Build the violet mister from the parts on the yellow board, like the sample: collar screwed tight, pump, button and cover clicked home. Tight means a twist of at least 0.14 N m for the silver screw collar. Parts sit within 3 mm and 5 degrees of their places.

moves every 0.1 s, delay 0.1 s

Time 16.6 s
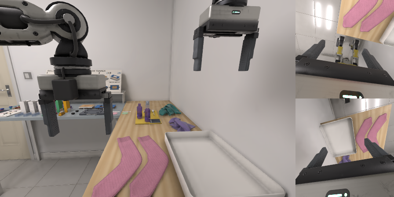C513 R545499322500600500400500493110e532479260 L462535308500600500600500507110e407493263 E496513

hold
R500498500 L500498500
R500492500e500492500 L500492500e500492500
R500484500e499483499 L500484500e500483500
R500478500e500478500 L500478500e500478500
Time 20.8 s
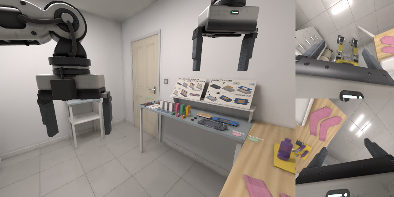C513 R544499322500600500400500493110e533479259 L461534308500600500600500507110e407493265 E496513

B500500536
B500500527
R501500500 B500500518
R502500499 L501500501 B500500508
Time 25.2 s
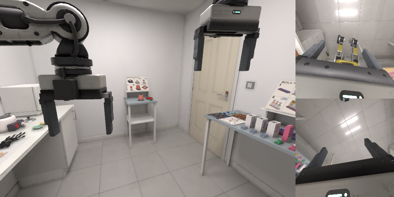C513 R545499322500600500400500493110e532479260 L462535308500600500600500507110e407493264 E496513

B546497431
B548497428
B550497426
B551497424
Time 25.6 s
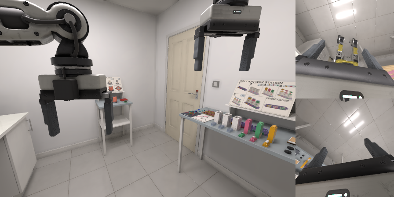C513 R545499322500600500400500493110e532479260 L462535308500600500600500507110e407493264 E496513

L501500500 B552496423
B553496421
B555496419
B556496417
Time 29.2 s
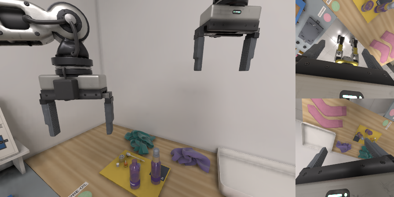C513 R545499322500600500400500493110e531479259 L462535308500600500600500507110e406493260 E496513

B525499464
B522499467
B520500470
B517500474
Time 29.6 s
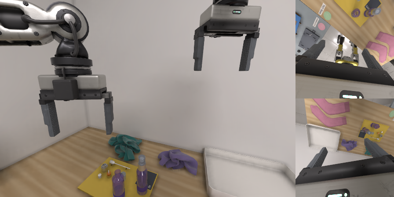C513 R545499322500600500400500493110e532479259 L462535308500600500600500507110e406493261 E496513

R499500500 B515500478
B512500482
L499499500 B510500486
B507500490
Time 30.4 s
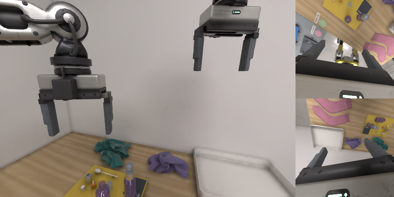C513 R545499322500600500400500493110e532479260 L462534308500600500600500507110e406493264 E496513

hold
hold
E505509
E521533
E541565
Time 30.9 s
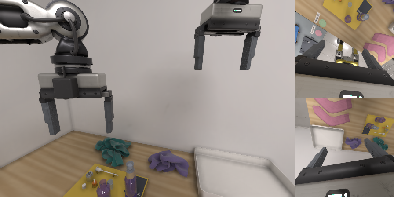C516 R547498321500600500400500495110e533478259 L464533309500600500600500504110e407492266 E498515

E557590
E562598
E553583
E533553
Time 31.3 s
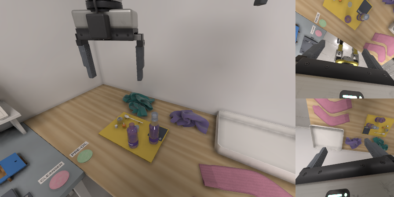C535 R567490309500600500401500517110e539469252 L483525316500600500598500482110e419483286 E510534

hold
hold
hold
hold
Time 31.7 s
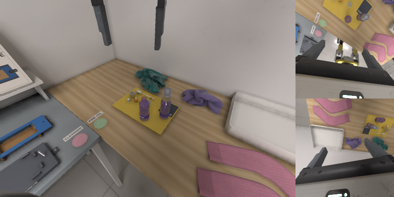C543 R574487305500600500403500525110e541466250 L490522318500600500597500474110e424480294 E515542

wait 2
B501500498
B506500488
B514500472
R502501501 B520499459
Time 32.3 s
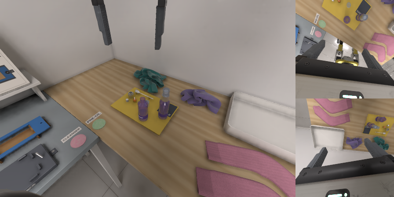C543 R574486304500600500403500525110e542466250 L490522318500600500597500474110e424480294 E515542

L502501502 B521499459
B515500472
hold
R497498499 L497499498
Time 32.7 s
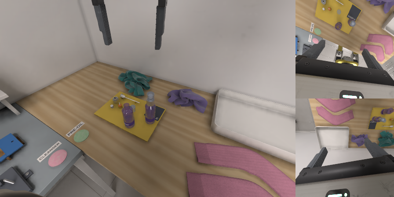C543 R574487304500600500403500525110e541466249 L490522318500600500597500474110e424480293 E515542

R498499499
hold
hold
hold
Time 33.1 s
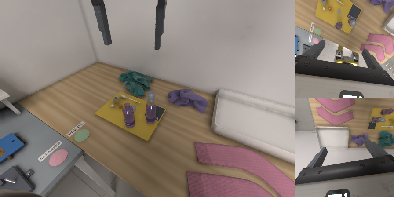C543 R574487305500600500403500525110e541466250 L490522318500600500597500474110e424480294 E515542

hold
R506505503503506505500e501501503
R513511507507514510500e502503506
R522516511511521514500e507502504
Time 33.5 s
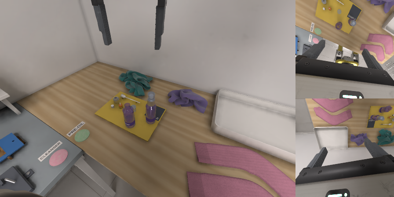C543 R576489306493600505407492535110e542467251 L490522318500600500597500474110e424480294 E515542

R528518514514525517500e512498500
R533517516516528517500e515496497
R536516518517529516500
R540515521518530513500
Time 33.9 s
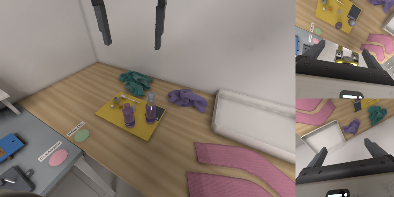C543 R588496312478593530428464560110e546466251 L490522318500600500597500474110e424480294 E515542

R545514522518531510500e508504508
R551512522518532506500
R555509522519532503500
R556504518520531499500
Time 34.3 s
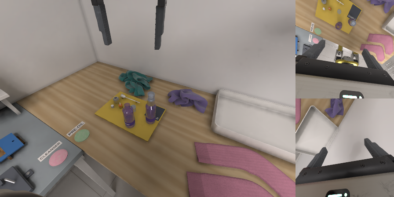C543 R608501321488577562467438571110e551467254 L490522318500600500597500474110e424480294 E515542

R557500513521530496500e500503504
R557495509522530493500e499502503
R558490503521529490500e499503504
R561484496520528486500e501504507
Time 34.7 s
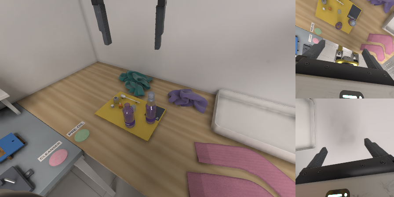C543 R637500326530550581493416554110e552469256 L490522318500600500597500474110e424480294 E515542

R563479490518528484500e504506510
R563475484513528482500e506510513
R561471479508527479487e508514517
R556468478503527476500e508523527
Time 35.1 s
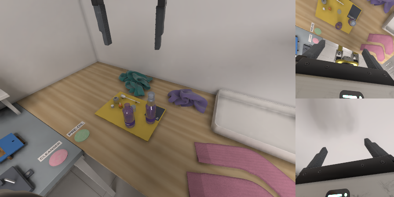C543 R661491320566524571490409540110e555471260 L490522318500600500597500474110e424480294 E515542

R550468479498527473464e508537539
R537471484494524471500e507556548
R523474490492520469500e508571549
R506479498491516469500
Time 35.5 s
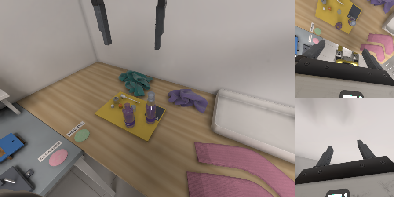C543 R681477310592490538469420552072e560494279 L490522318500600500597500474110e424480294 E515542

R493484504490512469500
R481489510488508469500
R473493515486504469497
R466495519484499468500
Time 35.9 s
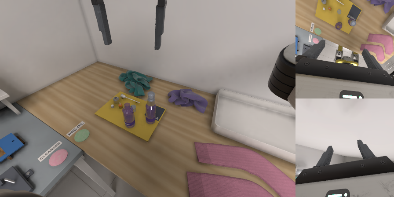C543 R677472311586459530451444567071e564522288 L490522318500600500597500474110e424480294 E515542

R460498522480494468500
R456501524477491470500
R454504524476489471500e545553461
R453508523474488473500e545538458
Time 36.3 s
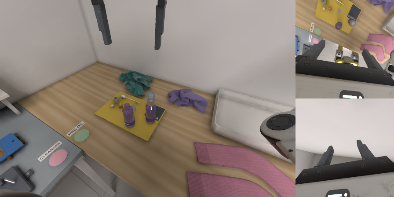C543 R660471319559438551430492571069e579556281 L490522318500600500597500474110e424480294 E515542

R452512521472488475500e543524459
R450515518471489476500
R448519516471489476500
R446525514471490476500
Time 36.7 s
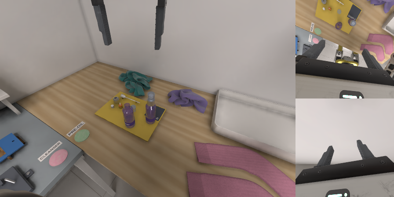C543 R639476327527449582426544551069e596568264 L490522318500600500597500474110e424480294 E515542

R443530511472491476500e523497477
R441534509473491477500e517495483
R442537507474492478500e515492487
R444539505476494478500e513491490
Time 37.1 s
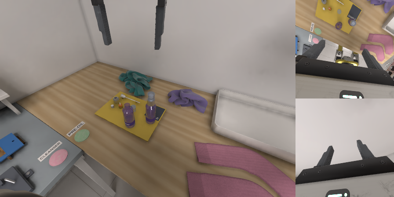C543 R611490332500486599446583512069e608566252 L490522318500600500597500474110e424480294 E515542

R445540503477494478500e510489495
R446540502478494478500e506487501
R447540501480495479500e502487507
R449541501482496479500e499489511
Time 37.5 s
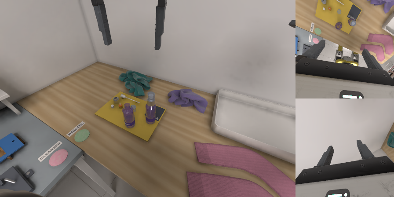C543 R590506333493515599472594483069e610563252 L490522318500600500597500474110e424480294 E515542

R450541500484496479500e494491515
R451541499486496478500
R451541498488496478500
R452541497490495478500
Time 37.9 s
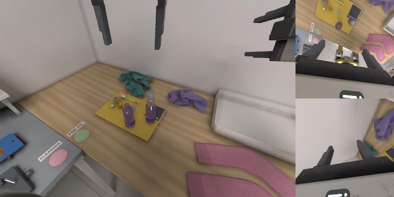C543 R565526333499541591508591459069e607558260 L490522318500600500597500474110e424480294 E515542

R453541497493495478500
R453540496498494477500
R451537495502493476500
R450534494507493475500
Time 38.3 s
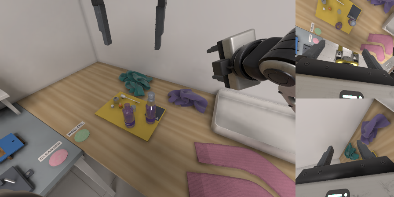C543 R544543331506544590542580458069e599559267 L490522318500600500597500474110e424480294 E515542

R448530492512492474500e474513514
R446526488514489473500e472514512
R444522484514486473500e473507513
R443518481512483473500
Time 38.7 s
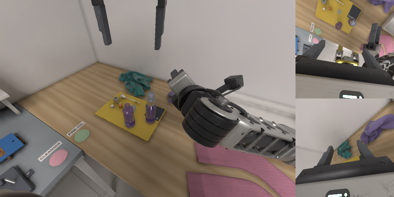C543 R521555326505523597576562481069e587563273 L490522318500600500597500474110e424480294 E515542

R442515477508480473500
R446517475506479474500
R453523474506479475500
R460529475506480476500
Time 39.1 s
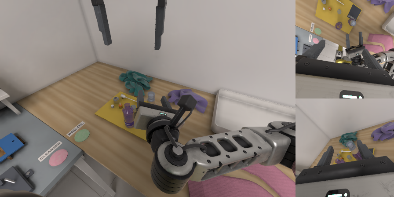C543 R498563316483514598595527513069e577561279 L490522318500600500597500474110e424480294 E515542

R466533478506481478500
R474531486505485483500
R483527497503491490500
R490522506501496496500
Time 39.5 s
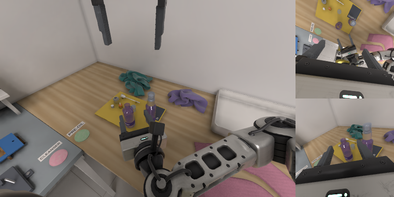C543 R486576310466513593594500535069e573560281 L490522318500600500597500474110e424480294 E515542

R494519509
R496513508
R498506504
hold
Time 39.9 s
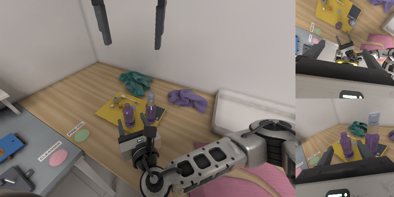C543 R484581313465513593593500536069e572562280 L490522318500600500597500474110e424480294 E515542

hold
R495505515e497496503
R489511531e492495505
R487512536
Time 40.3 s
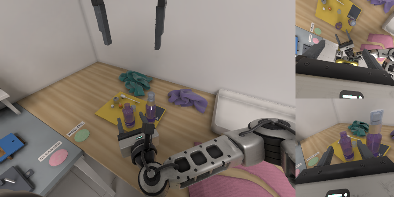C543 R483583317465513593593500536069e572561281 L490522318500600500597500474110e424480294 E515542

R488511532
R491509524
R494506515499500500460
R498502507499500500460
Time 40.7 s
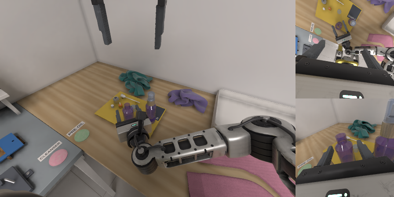C543 R478588330465514593594500535069e567561282 L490521318500600500597500474110e424480294 E515542

R499500501500499500460
R500500500500500500460
R500498500500500500490 L499501501500499500500
R500491500500500500490 L496509507499495500500
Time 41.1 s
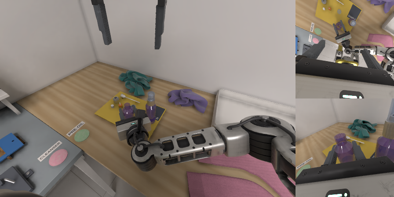C543 R478587331465514592593500536043e567561282 L490522318500600500597500475110e424480294 E515542

R500482500500500500490 L492518515498489500500
R496474500500499500500 L487527524498481499500
R491467500500498500500 L483534530497475499500
R483467500500497500500 L481538533496474500500e492515509
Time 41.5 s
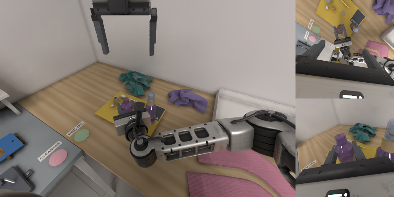C543 R476577331463514592593500537043e567555284 L485533328501600496600499501110e420486297 E515542

R479472501501496500500 L481538535497476500460e495514510
R482488501501496500500 L481538535497478500460e496516511
R488502501500497500500 L481539534497479500460e499518512
R494506501 L482540534497479501460e501520513
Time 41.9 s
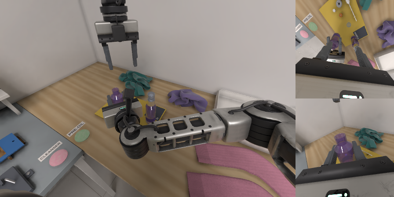C543 R469571331459514590591500542043e563552286 L477550343503600491594500535052e419493302 E515542

R498503500 L482540533497479501477e500527516
L482541533497479501500
L482541532497479501500
L483541532497479502500
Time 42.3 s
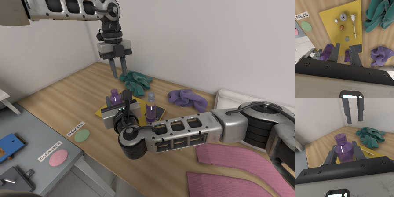C543 R468572331458514590591500542043e562553286 L469568357505599487578504563029e421504309 E515542

L483543530497478502500e511532515
L485544528497477502500e513534514
L487543524496478502500
L492536517498486502500
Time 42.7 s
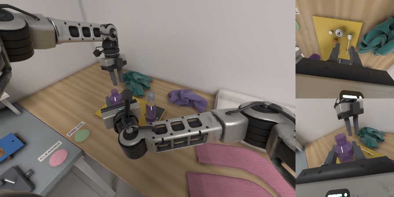C543 R468572331458514590591500542043e562553286 L463584368506598484556510582029e425515313 E515542

L496528509500493501500
L499515504
hold
L501500500500500500500
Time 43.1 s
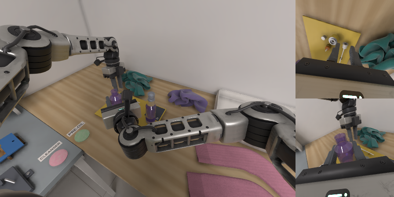C543 R468572331458514590591500542043e562553286 L461594372507598483547512588029e430524316 E515542

hold
hold
L501509500
L502518499
L502522499
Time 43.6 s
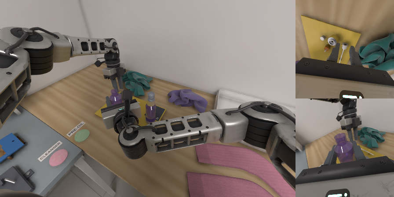C543 R468572331458514590591500542043e562553286 L461598371507598483547512588029e431526317 E515542

L501520499
L501515499
L501510499
L501506499
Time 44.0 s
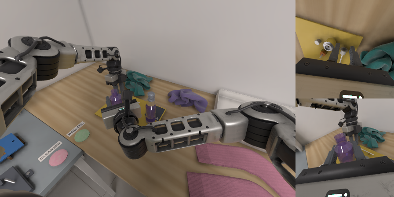C543 R468572331458514590591500542043e562553286 L462605371507598483547512588029e432529317 E515542

L500503500500500500497
L500501500500501500500
L500500500500502500497
hold
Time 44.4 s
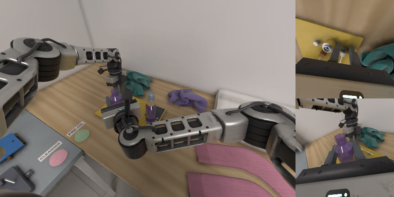C543 R468572331458514590591500542043e562553286 L462606371507598483548512587023e432530317 E515542

L500500500500501500497
hold
L500500500500500500497
L500498500
L500488499
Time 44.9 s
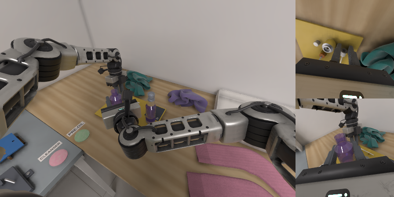C543 R468572331458514590591500542043e562553286 L462606371506598483549512587021e432530317 E515542

L501476498499497500500
L502467493496486498500
L503463487492475496500
L504465485489469495500
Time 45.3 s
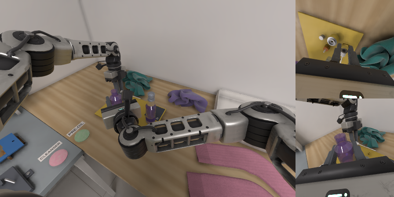C543 R468572331458514590591500542043e562553286 L462597370509598481541514590021e429525316 E515542

L505468485487467495500e484486493
L505468484485466496500e485485493
L504466483483467497500
L504466481482468498500
